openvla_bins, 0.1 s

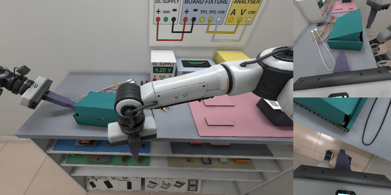R -40 200 465, -1 75 66, 98 -14 16, 0. L -306 38 570, 76 42 50, 13 65 -75, 0. Base. Camera 1278, 0 -75 -66

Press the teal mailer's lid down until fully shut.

129 128 128 128 128 128 0 139 129 127 128 128 128 0 128 128 128
